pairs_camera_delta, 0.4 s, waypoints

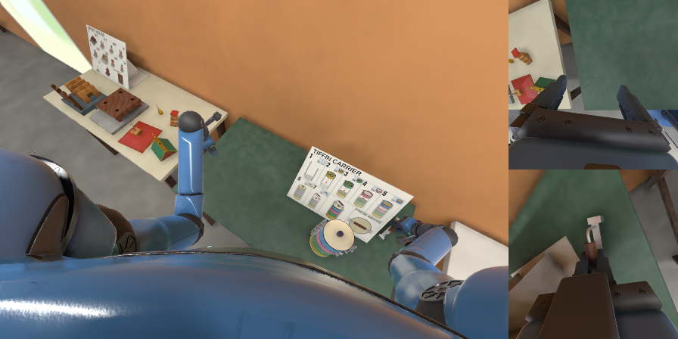R 641 258 904, -4 12 99, 55 83 -8, 17. L -193 -110 830, 0 15 99, 58 81 -12, 94. Base. Camera 965, 0 -49 -87

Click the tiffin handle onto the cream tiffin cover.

R: position x=+0 y=-4 z=-10 rotation rx=+0.0 ry=-0.1 rz=-0.1 grip=-17 | L: position x=+0 y=+0 z=+0 | base forward=+0 left=+0 turn_left=+0.0
